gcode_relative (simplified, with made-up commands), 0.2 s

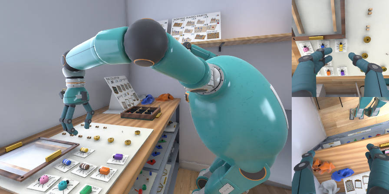R 291 -358 245, 0 0 -100, 0 100 0, 126, tips 0 -75 146, 12 74 147, -12 74 147. L 420 524 107, 0 3 -100, 8 -100 -3, 41, tips 0 29 145, 12 -28 147, -12 -28 146. Base. Camera -43 822 299, 51 -84 -17, -86 -52 -3

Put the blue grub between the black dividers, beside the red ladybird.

T2 G91 G1 X-12.0 Y41.8 Z-6.5 A0.1 B-0.4 C-0.9 S40.4
